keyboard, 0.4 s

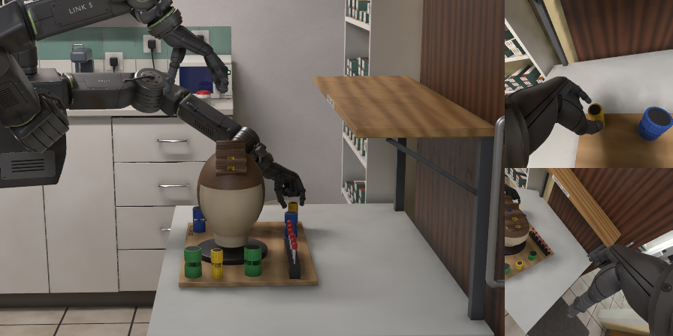R -106 206 1522, 0 100 0, 96 0 28, 81, tips 13 -10 103, 18 89 104, 3 90 105, -11 90 102, -24 88 86. L 102 587 2105, 21 88 -42, -90 0 -44, 24, tips 13 -14 105, 13 -64 106, 5 -37 63, -8 -34 56, -18 -32 50. Camera 661, 0 23 97, 100 0 0

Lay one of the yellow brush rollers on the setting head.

L> f1 x2 thumb 0 -3 0 index 0 3 0
